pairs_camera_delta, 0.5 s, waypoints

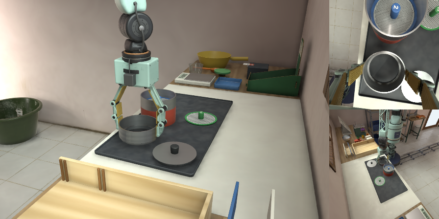R -88 62 1005, 0 92 39, 93 14 -33, 136. Base. Camera 487, 1 -92 -39

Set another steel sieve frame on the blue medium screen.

position x=+6 y=-110 z=-29 rotation rx=-0.1 ry=-0.1 rz=+0.1 grip=-16 | base forward=+0 left=+0 turn_left=+0.0
